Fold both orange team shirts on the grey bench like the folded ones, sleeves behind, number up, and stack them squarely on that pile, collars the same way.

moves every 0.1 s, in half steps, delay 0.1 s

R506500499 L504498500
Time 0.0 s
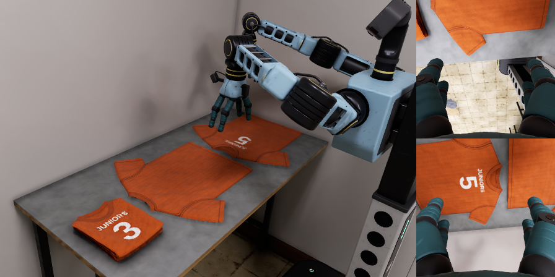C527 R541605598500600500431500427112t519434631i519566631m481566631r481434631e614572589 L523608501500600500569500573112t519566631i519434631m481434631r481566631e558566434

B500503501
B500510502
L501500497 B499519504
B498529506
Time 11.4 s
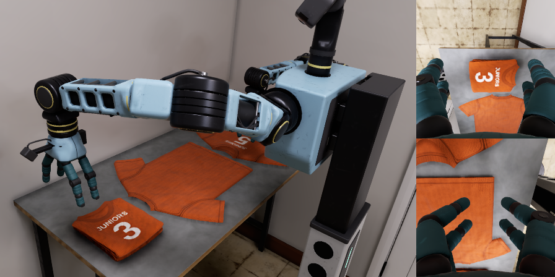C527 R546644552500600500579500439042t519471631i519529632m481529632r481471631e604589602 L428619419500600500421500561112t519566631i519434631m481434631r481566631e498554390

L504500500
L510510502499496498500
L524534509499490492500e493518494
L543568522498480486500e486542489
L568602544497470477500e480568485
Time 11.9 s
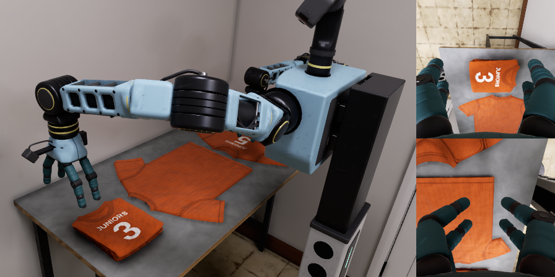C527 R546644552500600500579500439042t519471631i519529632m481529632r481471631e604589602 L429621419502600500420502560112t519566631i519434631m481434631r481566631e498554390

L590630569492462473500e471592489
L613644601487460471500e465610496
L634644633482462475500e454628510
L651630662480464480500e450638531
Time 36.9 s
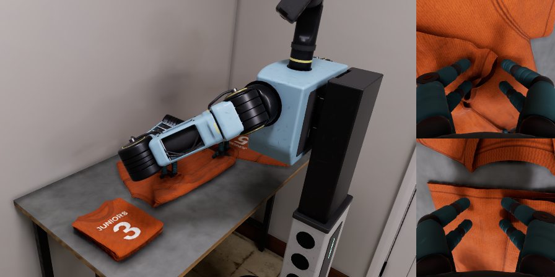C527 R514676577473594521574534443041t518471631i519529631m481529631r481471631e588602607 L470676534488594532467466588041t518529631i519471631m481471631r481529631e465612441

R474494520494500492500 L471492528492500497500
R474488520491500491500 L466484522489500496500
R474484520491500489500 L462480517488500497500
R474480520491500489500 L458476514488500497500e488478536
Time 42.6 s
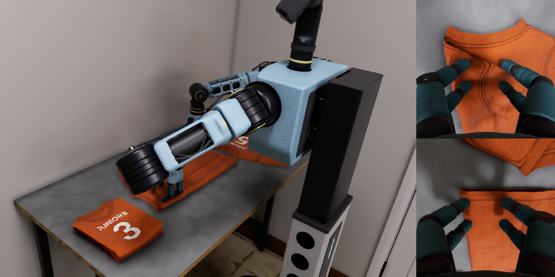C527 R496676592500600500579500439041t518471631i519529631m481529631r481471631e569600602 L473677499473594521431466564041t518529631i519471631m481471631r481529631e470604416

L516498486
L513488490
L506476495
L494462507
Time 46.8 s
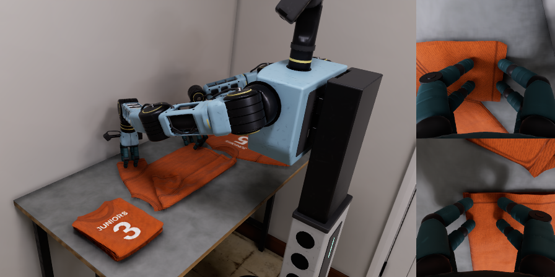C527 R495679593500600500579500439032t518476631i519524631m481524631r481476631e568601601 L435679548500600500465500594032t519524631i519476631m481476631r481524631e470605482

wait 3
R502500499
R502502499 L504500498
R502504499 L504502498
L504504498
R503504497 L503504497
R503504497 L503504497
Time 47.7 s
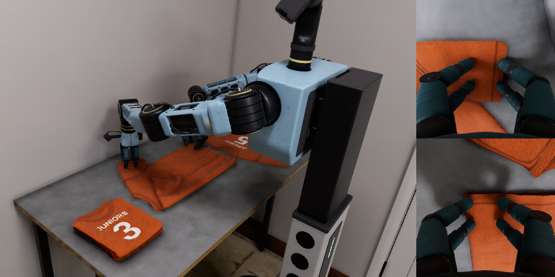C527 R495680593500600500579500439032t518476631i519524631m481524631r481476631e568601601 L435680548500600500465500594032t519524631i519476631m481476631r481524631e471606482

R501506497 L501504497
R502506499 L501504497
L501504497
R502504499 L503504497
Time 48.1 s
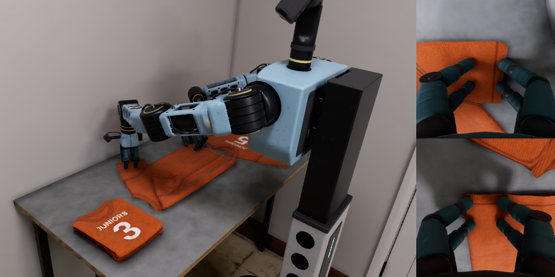C527 R495681593500600500579500439032t518476631i519524631m481524631r481476631e567602601 L435681548500600500465500594032t519524631i519476631m481476631r481524631e471606483

R504504498
R503504497 L504504494
R505504496t500504499i500495499m500496499r500504499 L503504492t500497499i500505499m500505499r500495499
R506504495t500509498i500488497m500489497r500511497 L505502491t500491498i500513496m500513496r500486496
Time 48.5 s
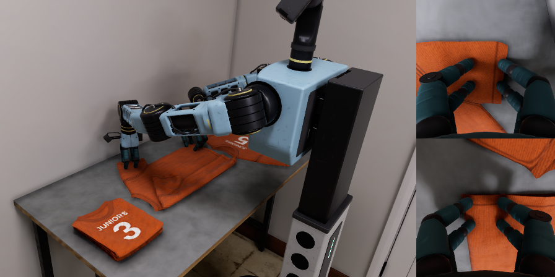C527 R495681593500600500579500439032t518475631i519523631m481524631r481476631e568602601 L435681548500600501465499594032t519524631i519476631m481476631r481524631e471606483

R506502495t500515495i500479493m500479493r500521493 L505502491t500484495i500524491m500524491r500475491
R506502495t500521492i500470486m500470486r500530486 L505502491t500478491i500532484m500532484r500467484
R506502495t500519492i500473486m500472486r500528486 L503502492t500480491i500528485m500528485r500472484
R506500495t500511497i500486494m500483493r500516493 L505500491t500489496i500515493m500518492r500482491
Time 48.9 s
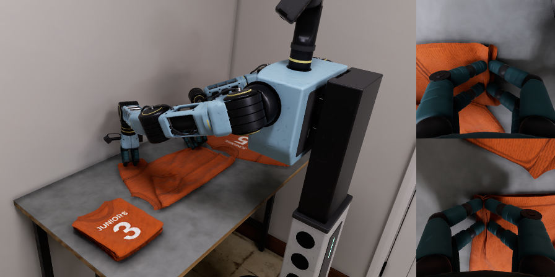C527 R496682592500600500579500439001t518489627i519506626m481508626r481492626e568602601 L435681547500600500465500594000t519510627i519494625m481492626r481508626e470606481

R508500494t500509497i500487495m500485494r500514494 L505500491t500491497i500513495m500516493r500484493
Rt500508498i500488496m500487495r500513495 L505500491i500512496m500514494r500485494
R506502495t500511495i500484492m500483491r500518492 L502502490t500487495i500517492m500519490r500480490
R506504495t500511496i500485493m500484493r500517493 L503502492
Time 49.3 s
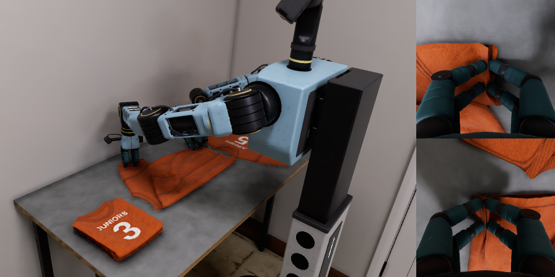C527 R497682592500600500579500439001t518489628i519506627m481508628r481491628e569602601 L436681546500600500465499594000t519511628i519495626m481492627r481508628e470607480

R506504495t500516493i500479488m500477487r500523487 L505502491t500480490i500524484m500528482r500472482
R506502495t500517492i500478487m500476486r500524486 L505504491
R508504494t500522487i500470479m500469478r500531478 L504504489t500478488i500528480m500531478r500468478
R508504494t500523487i500470478m500468477r500532477 L504504489t500477487i500529479m500532477r500467477
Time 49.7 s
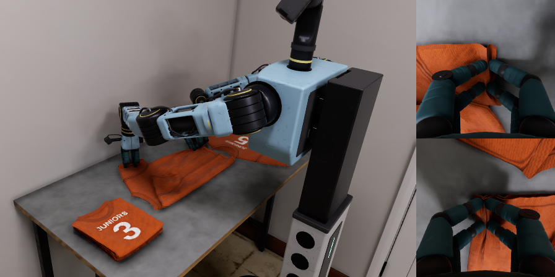C527 R497682591500600500579500439000t518490629i519506628m481508628r481492628e569602602 L436681546499600501465499594000t519511628i519495627m481493628r481508628e469607478

Rt500523486i500469477m500467476r500533476 Li500529478r500467476
Rt500524486m500467475 Lm500532476
R504502498i500468476
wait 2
R502504499
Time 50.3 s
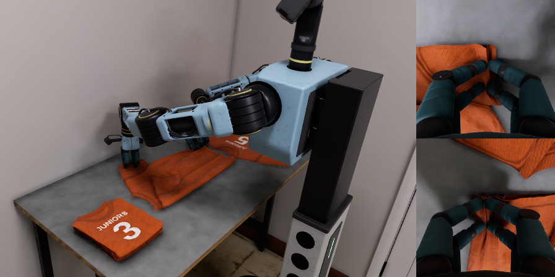C527 R498682590500600500579500439000t518490629i519506628m481508628r481492628e570602602 L436681545499600501465499594000t519511628i519495627m481493628r481508628e468607477

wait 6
R501500497 L503500497
R503498497501500502500 L504496494500498500500
R503494497 L506490493500494500500
R505490496504500505500 L509482491500492500500
R505484496505500506500 L511474491501490502500
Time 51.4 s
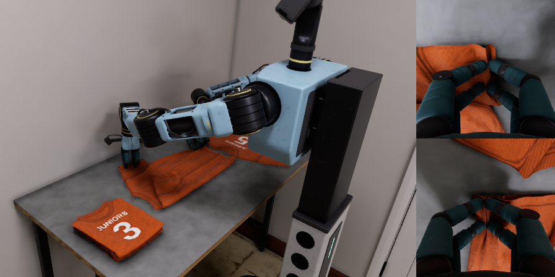C527 R498681590499600500579501439000t518490629i519506628m481508628r481492628e570602602 L437681544499600500463499593000t519511628i519495627m481493628r481508628e468607476

R505480496505500506500 L511470491501490502500
R505480498505500506500 L511470491501490502500
R505482498505502506500 L509474491501492502500
R503486497 L508478492501492502500
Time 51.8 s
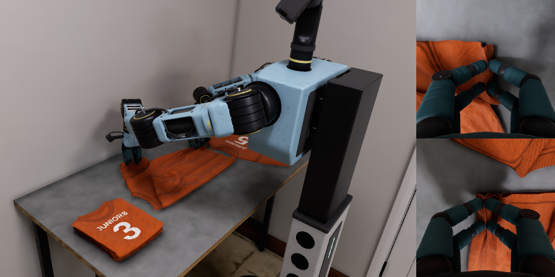C527 R499678590495600503579506439000t518490629i519506628m481508628r481492628e572601603 L438677543498600501458499591000t519511628i519495627m481493628r481508628e466606472

R504490498503500503500 L506482495
hold
R502496499 L504494498502498499500
hold
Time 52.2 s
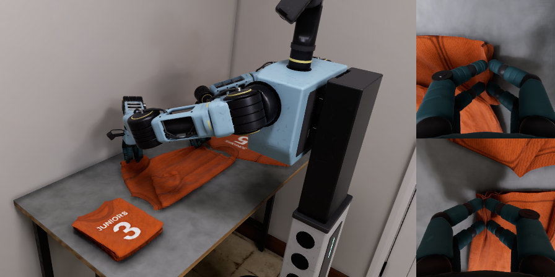C527 R499677590494600505579508439000t518490629i519506628m481508628r481492628e574600604 L439674542497600501456498590000t519511628i519495627m481493628r481508628e465605470

hold
L501498497500500500500
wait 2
R503496497501500502500 L505494496501498502500
R503494497502500504500 L508488494501494502500
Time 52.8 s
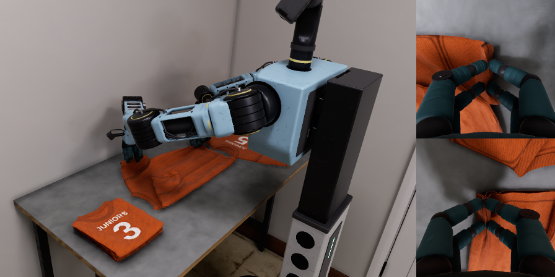C527 R499677590494600505579508439000t518490629i519506628m481508628r481492628e574600604 L439674542498600502456498590000t519511628i519495627m481493628r481508628e465605470

R503492497502500505500 L516480491503490503500
R503490497505500506500 L519472489503484503500
R505488496506500508500 L524466485504480505500
R506486495507500510500 L529464482504478505500
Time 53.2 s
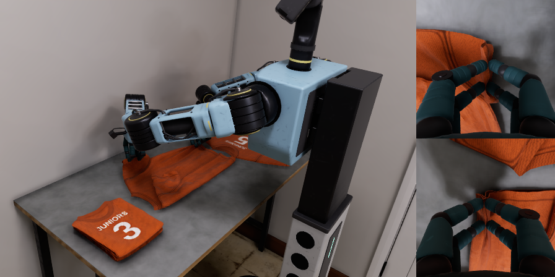C527 R499676589491599507579511440000t518490629i519506628m481508628r481492628e575600605 L441671541496600503450496587000t519511628i519495627m481493628r481508628e463605467

R508486494507500510500 L534466478505476506500
R508488494507500510500 L536470477505476506500
R510488493507500510500 L537474475506474508500
R509488491507500510500 L539476474506474508500
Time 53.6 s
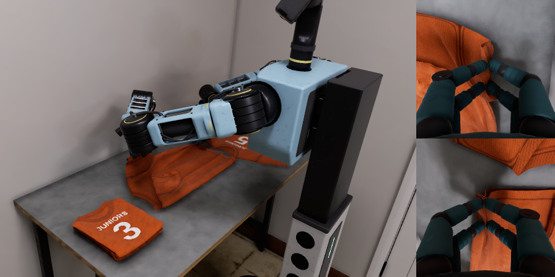C527 R500674589486598510578518440000t518490629i519506628m481508628r481492628e577599606 L446666538492600505440491579000t519511628i519495627m481493628r481508628e462604461

R511490491506500508500 L542480472506474508500
R514490492508500508500 L543482470506472508500
R513492490508500508500 L545484469507472510500
R515492489506500508500 L545486469505472511500
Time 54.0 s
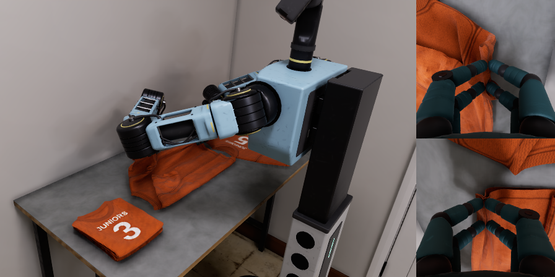C527 R501672588481597514577524441000t518490629i519506628m481508628r481492628e580598607 L452662534486599507429485569000t519511628i519495627m481493628r481508628e461604454

R515494489506500508500 L545490469505474511500
R513496490507500510500 L543494470504474509500
R513500490509500509500 L545500469506474508500
R513502490509500509500 L543504470507474510500
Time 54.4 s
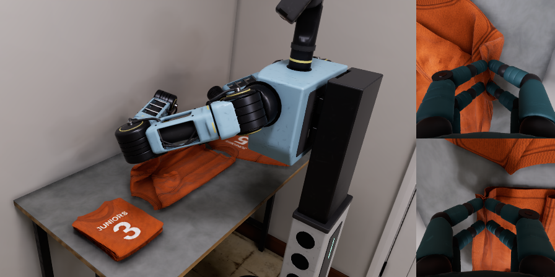C527 R503671586476595518576530442000t518490629i519506628m481508628r481492628e583598607 L459661529479597507421478557000t519511628i519495627m481493628r481508628e461605450

R514502492509500509500 L545508469508474512500
R513504490507500510500 L545512469508474512500
R515504489507500510500 L545514469509474511500
R515506489507500510500 L544518467509474509500
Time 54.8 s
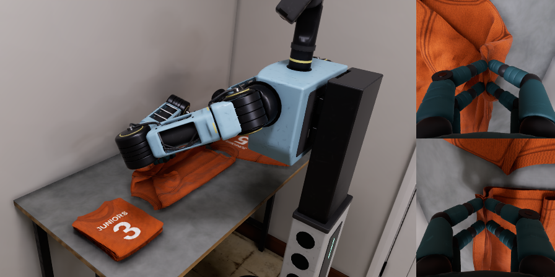C527 R505672585471593522574536443000t518490629i519506628m481508628r481492628e585599608 L465662525471596508415471544000t519510628i519495627m481493628r481508628e462607446

R515506489509500509500 L543520470509474509500
R513506490509500509500 L542520471507474510500
R513508490506500508500 L540522471507474510500
R513510490506500508500 L538524472508478512500
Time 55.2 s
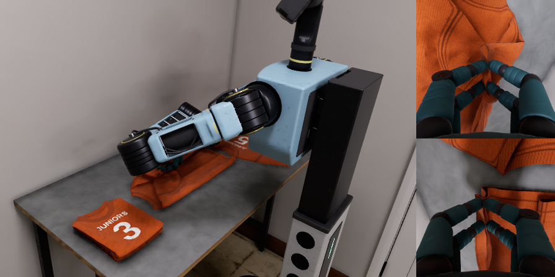C527 R507673584466591526572542445000t518490629i519506627m481508628r481492628e587600608 L472666520465593508412464530000t518510628i519495627m481493628r481508628e464610444

R511512491506500508500 L535528476506480513500
R511512491506500508500 L533532476505482511500e507514506
R511514491505500506500 L530534478505484511500e503506512
R510514493505500506500 L527534481504486509500e496496515
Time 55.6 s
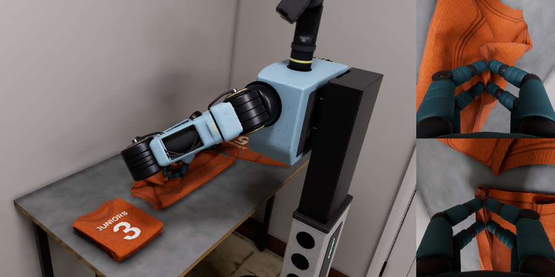C527 R508675582463588528570547446000t518490629i519506627m481508628r481492628e589602607 L477670516458591506411458519000t518510628i519495627m481493628r481508628e466614444

R508512494 L521528484505488506500e498496514
R506510495504500505500 L517522488504490505500e497496512
hold
R503502497501500502500 L505506496
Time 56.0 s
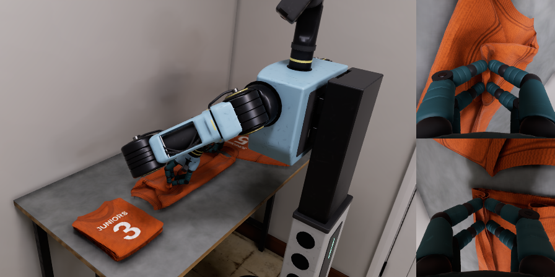C527 R509677582460587530569550447000t518490629i519506627m481508628r481492628e590603607 L480675514454589506412454512000t518510628i519495627m481493628r481508628e465614446

R502500499
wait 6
L500500500
hold
hold
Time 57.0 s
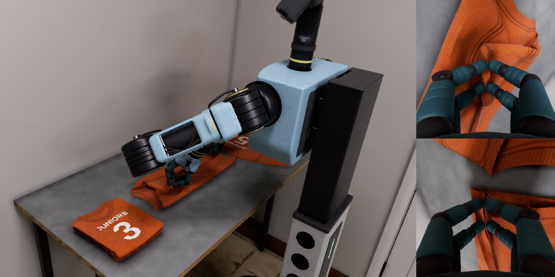C527 R509677582460587530569550447000t518490629i519506627m481508628r481492628e590604607 L480675513454589506412454511000t518510628i519495627m481493628r481508628e465614447

L501500497
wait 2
R501498497499500498500t500523486i500469477m500467476 L499498498499500498500
R501496497498500495500t500521488i500473481m500471480r500530480 L499498498500500496500t500479488i500527481m500530479r500470479
R500496500495500494500t500517492i500478487m500476486r500524486 L497496499499500494500t500482491i500523486m500526484r500474484
R500496500494500492500t500515493i500480489m500479488r500522488 L497496499500500491500t500484492i500521487m500524486r500476485
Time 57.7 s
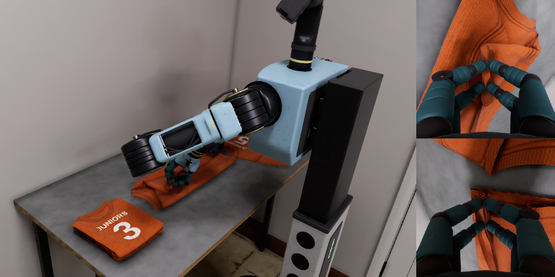C527 R510677581461587530569549447000t518490629i519506627m481508628r481492628e590604607 L480675513455589505412455512000t518511628i519495627m481493628r481508628e465613446

R502496499494500492500t500511495i500486493m500485492r500516492 L496496500500500489500t500488495i500514493m500517491r500482491
R502496499494500492500t500500499i500501500m500499499r500501499 L496496500500500489500t500499500i500499500m500502499r500498499
R502496499494500492500t500493502i500510503m500509502r500491502e490488502 L496496500499500492500t500507503i500488504m500491503r500509503
R502496499494500492500t500489502i500515503m500513502r500487502 L497496499499500492500t500511503i500484504m500486503r500513503
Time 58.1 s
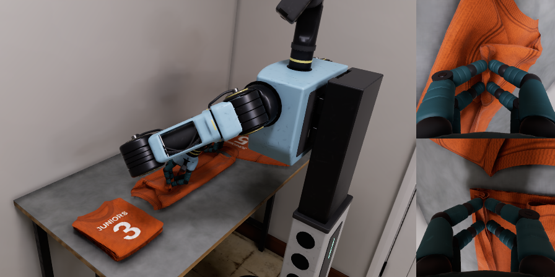C527 R510677581465590527571544445001t518490629i519507628m481508629r481492629e589603607 L480675513460591505409460512000t518511629i519495627m481492628r481508628e465612445

R501496497494500492500t500489502i500515503m500514503r500486503 L497496499500500491500t500511502i500484504m500484503r500515503
R501496497493500490500 L497498499500500491500i500490501m500490501r500509501
R501496497494500492500t500496501m500505501r500495501 L497498499500500489500t500504500m500495500r500505500
R500496500493500490500t500496500i500504500m500504500r500496500 L497498499500500489500t500504500i500496500m500496500r500504500
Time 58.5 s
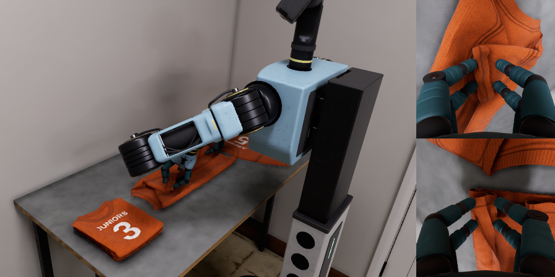C527 R510676581469592524573539444026t518479631i519521631m481521631r481479631e587601607 L479674513464593505408464512026t518521631i519479631m481479631r481521631e464611444

R500496500490500487500i500503500 L496498500498500486500
R500496500486500482500t500496500i500505500m500504500r500496500 L496498500497500479500t500504500i500495500m500496500r500505500
R500498500484500479500 L496500500496500476500
R500498500483500477500t500496500i500505500m500504500r500496500 L496500500497502473500t500504500i500495500m500496500r500505500
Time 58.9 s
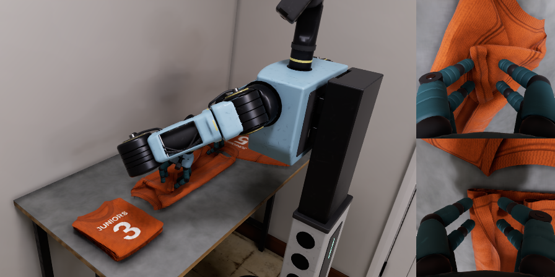C527 R510676581476595519575531442034t518475631i519525631m481525631r481475631e586600607 L478674513471596504405471512034t518525631i519476631m481475631r481525631e464610442

R499498498481500478500i500503500 L496500500497500473500r500503500
R499496498481500478500t500496500i500504500m500505500r500495500 L496500500497500473500t500504500i500496500m500495500r500504500
R500498500481500478500t500497500 L496500500497500473500
R500498500483500477500t500496500i500505500m500505500r500495500 L496500500497500473500t500504500i500495500m500495500r500505500
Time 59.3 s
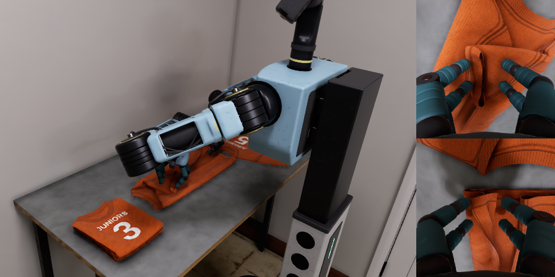C527 R510676581488599509578515440042t518471631i519529631m481529631r481471631e583599607 L478675514486599502402486513042t518529631i519471631m481471631r481529631e463609440

R500498500483500477500 L497502499497500473500
R500498500483500477500t500496500i500505500m500505500r500495500 L496502500497500473500t500504500i500495500m500495500r500505500
R499500498481500478500t500497500 L496502500497500473500m500497500
R500500500482500480500 L496500500497500473500
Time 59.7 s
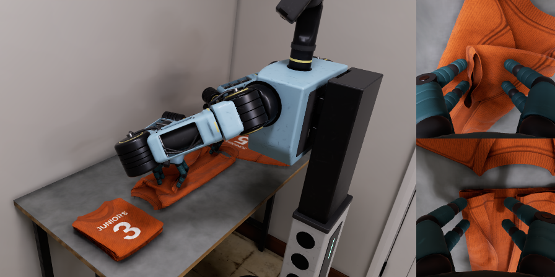C527 R510676581501600500579499439050t518467631i519533631m481533631r481467631e579600606 L477675514501600500401501513050t518533631i519467631m481467631r481533631e463608439

R500498500486500484500m500501500r500499500 L497500499498500481500m500499500
hold
L502500499500500496500
L502498499
